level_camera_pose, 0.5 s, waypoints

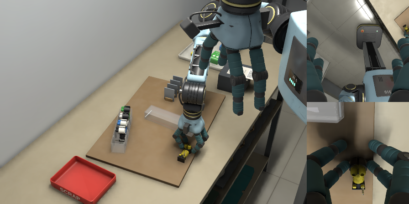R 124 1012 1062, 0 100 0, 88 0 -47, 31, tips 19 -24 131, 19 23 131, -19 22 130, -19 -21 130. L 126 406 578, 0 100 0, -32 0 95, 112, tips 19 66 131, 19 -66 131, -19 -66 131, -19 66 131. Base. Camera 1040, 0 61 79, 100 0 0
R531753515500600500588500453031t500500500i500500500m500500500r500500500 L532602395500600500468500595112t500500500i500500500m500500500r500500500 B500500500

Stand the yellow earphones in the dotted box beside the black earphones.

R531753515500600500588500453025t500503500i500497500m500499501r500500501
